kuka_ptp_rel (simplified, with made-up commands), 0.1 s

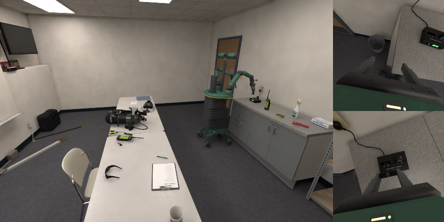R joints -14 31 -2 81 -7 49 22, 630 -97 350, 34 -4 -94, -9 -100 1, 53. L joints 98 32 117 136 -52 47 49, 420 189 354, 41 0 -91, 0 -100 0, 90. Torso joints 670. Base. Camera -1499 -2641 1045, 17 92 -36, 98 -18 0

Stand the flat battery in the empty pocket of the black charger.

R: PTP_REL {A1 0.28, A2 4.08, A3 0.06, A4 -4.86, A5 0.18, A6 0.74, A7 -0.35}
R: GRIP(43.5)
L: PTP_REL {A1 0.07, A2 0.05, A3 0.05, A4 0.04, A5 -0.02, A6 0.01, A7 0.00}
